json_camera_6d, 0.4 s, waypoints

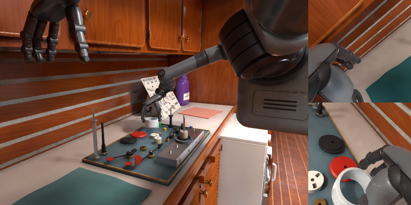R -16 88 1141, 4 100 0, -98 4 -20, 44, tips 16 5 124, 27 88 125, 6 44 66, -13 41 58. L -182 -93 437, 0 98 20, 87 10 -49, 96, tips 17 13 122, 29 -106 123, 6 -107 125, -18 -107 121. Base. Camera 390, -1 -98 -20
{"right": {"position": [-0.016, 0.088, 1.141], "rotation": [0.202, -0.009, -0.979, -0.979, 0.038, -0.202], "gripper": 0.044, "thumb": [0.016, 0.005, 0.124], "index": [0.027, 0.088, 0.125], "middle": [0.006, 0.044, 0.066], "ring": [-0.013, 0.041, 0.058]}, "left": {"position": [-0.182, -0.093, 0.437], "rotation": [0.501, -0.175, 0.847, 0.865, 0.097, -0.492], "gripper": 0.096, "thumb": [0.017, 0.013, 0.122], "index": [0.029, -0.106, 0.123], "middle": [0.006, -0.107, 0.125], "ring": [-0.018, -0.107, 0.121]}, "base": [0.000, 0.000, 0.000]}

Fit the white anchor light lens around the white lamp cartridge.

{"right": {"position": [0.037, 0.044, 1.050], "rotation": [0.511, -0.037, -0.859, -0.853, 0.101, -0.512], "gripper": 0.029, "thumb": [0.019, 0.022, 0.123], "index": [0.026, 0.071, 0.124], "middle": [0.006, 0.044, 0.064], "ring": [-0.013, 0.042, 0.057]}, "left": {"position": [-0.182, -0.093, 0.436], "rotation": [0.501, -0.175, 0.847, 0.865, 0.098, -0.492], "gripper": 0.096, "thumb": [0.017, 0.013, 0.122], "index": [0.029, -0.106, 0.123], "middle": [0.006, -0.107, 0.125], "ring": [-0.018, -0.107, 0.121]}, "base": [0.000, 0.000, 0.000]}
